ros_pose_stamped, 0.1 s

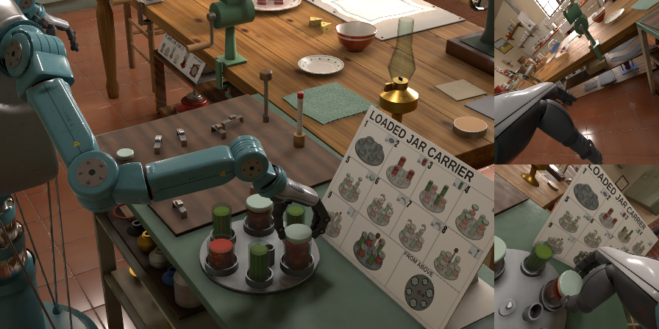R 340 -704 98, 0 0 -100, 86 -50 0, 49, tips 15 15 124, 21 79 125, 3 78 125. L 435 333 137, 0 0 -100, -97 -23 0, 96, tips 15 12 123, 21 -106 124, 4 -106 125. Base. Camera -605 -1576 1036, 58 63 -52, 73 -68 -1
right_pose: {position: {x: 0.3400, y: -0.7035, z: 0.0977}, orientation: {x: 0.867, y: 0.498, z: 0.001, w: 0.000}}
right_gripper: {position: 0.0492}
right_thumb: {thumb_x: 0.0154, thumb_y: 0.0147, thumb_z: 0.1243}
right_index: {index_x: 0.0214, index_y: 0.0795, index_z: 0.1253}
right_middle: {middle_x: 0.0035, middle_y: 0.0783, middle_z: 0.1252}
left_pose: {position: {x: 0.4353, y: 0.3332, z: 0.1371}, orientation: {x: 0.784, y: -0.621, z: 0.001, w: 0.000}}
left_gripper: {position: 0.0960}
left_thumb: {thumb_x: 0.0152, thumb_y: 0.0120, thumb_z: 0.1231}
left_index: {index_x: 0.0212, index_y: -0.1057, index_z: 0.1242}
left_middle: {middle_x: 0.0041, middle_y: -0.1062, middle_z: 0.1253}
base: {forward: 0.0000, left: 0.0000, turn_left: 0.000}

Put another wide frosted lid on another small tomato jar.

right_pose: {position: {x: 0.3392, y: -0.7028, z: 0.0907}, orientation: {x: 0.867, y: 0.498, z: 0.001, w: 0.000}}
right_gripper: {position: 0.0347}
right_thumb: {thumb_x: 0.0174, thumb_y: 0.0407, thumb_z: 0.1193}
right_index: {index_x: 0.0204, index_y: 0.0635, index_z: 0.1233}
right_middle: {middle_x: 0.0044, middle_y: 0.0684, middle_z: 0.1232}
left_pose: {position: {x: 0.4353, y: 0.3332, z: 0.1370}, orientation: {x: 0.784, y: -0.621, z: 0.001, w: 0.000}}
